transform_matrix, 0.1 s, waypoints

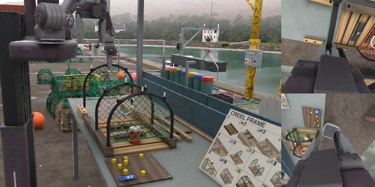R 232 -407 562, 0 0 -100, -87 -50 0, 74. L 328 481 366, 1 1 -100, 22 -98 0, 20. Base. Camera 258 -1454 591, 14 97 -21, 99 -14 2
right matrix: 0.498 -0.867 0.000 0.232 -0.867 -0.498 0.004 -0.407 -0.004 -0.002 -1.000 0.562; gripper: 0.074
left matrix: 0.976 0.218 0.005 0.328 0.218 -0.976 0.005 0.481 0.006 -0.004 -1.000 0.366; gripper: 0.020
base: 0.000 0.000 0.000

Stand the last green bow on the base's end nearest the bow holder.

right matrix: 0.498 -0.867 0.001 0.232 -0.867 -0.498 0.006 -0.406 -0.004 -0.004 -1.000 0.562
left matrix: 0.979 0.202 -0.001 0.346 0.202 -0.979 0.003 0.400 0.000 -0.003 -1.000 0.366; gripper: 0.000
